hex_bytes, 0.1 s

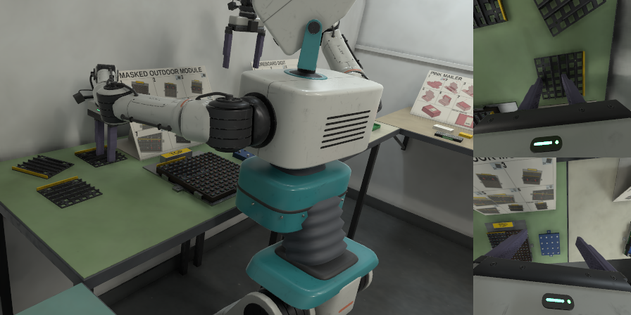R 48 239 1481, 0 100 0, 80 0 60, 128. L -357 533 1197, 0 100 0, -78 0 63, 50. Base. Camera 551, 5 38 92, 99 -13 0

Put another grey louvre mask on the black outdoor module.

800800800800800800000800800800800800800C82800800800
